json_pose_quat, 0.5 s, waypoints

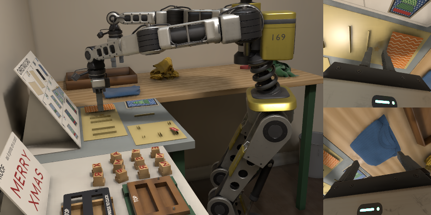R 627 -244 148, -1 0 -100, 0 -100 0, 110. L 594 115 35, 0 0 -100, 42 -91 0, 28. Base. Camera 100 1323 419, 19 -94 -30, -98 -19 -5
{"right": {"position": [0.627, -0.244, 0.148], "rotation": [0.000, 1.000, 0.000, -0.003], "gripper": 0.110}, "left": {"position": [0.594, 0.115, 0.035], "rotation": [0.000, -0.976, -0.217, -0.001], "gripper": 0.028}, "base": [0.000, 0.000, 0.000]}

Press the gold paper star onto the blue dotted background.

{"right": {"position": [0.628, -0.244, 0.149], "rotation": [0.000, 1.000, 0.001, 0.000]}, "left": {"position": [0.596, 0.115, 0.011], "rotation": [-0.002, -0.976, -0.217, 0.002]}}
